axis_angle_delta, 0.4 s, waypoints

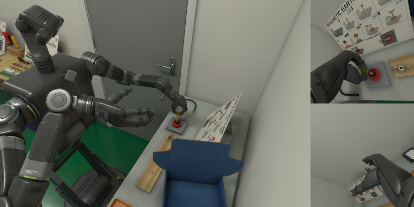R 423 -16 565, 40 90 -13, 90 -42 -14, 96, tips 15 -12 123, 21 106 124, 4 106 125, -13 107 122, -28 104 102. L 408 430 128, 0 0 -100, -97 -26 0, 20, tips 14 -27 125, 23 -61 125, 6 -62 125, -10 -43 56, -22 -41 51. Base. Camera 678 -413 962, -34 67 -66, 89 45 0

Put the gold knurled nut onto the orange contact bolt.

right position: 0.0 0.0 0.0; thumb: 0.0 0.0 0.0
left position: -0.1 0.0 -2.1; rotation: 0.95 -0.06 -0.30 0.3; gripper: 0.5; thumb: 0.0 -0.9 -0.2; index: -0.1 0.4 -0.1; middle: 0.1 0.5 -0.2; ring: 0.0 0.0 0.0; little: 0.0 0.0 0.0
base: -0.1 -0.1 0.0
